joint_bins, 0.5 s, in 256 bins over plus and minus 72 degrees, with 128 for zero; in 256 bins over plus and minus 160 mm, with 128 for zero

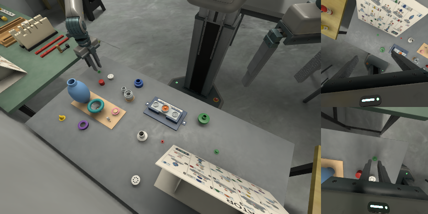R joints 67 74 -103 105 -107 58 -53, 447 -501 48, 0 0 -100, -100 1 0, 24. L joints 98 60 -79 127 -76 102 -75, 459 301 414, 0 0 -100, 59 -81 0, 128. Torso joints 763. Base. Camera 826 200 713, -43 -29 -86, -52 85 -2

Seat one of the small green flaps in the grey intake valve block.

126 128 129 127 128 127 128 48 128 128 128 128 128 128 128 255 128 128 128 128
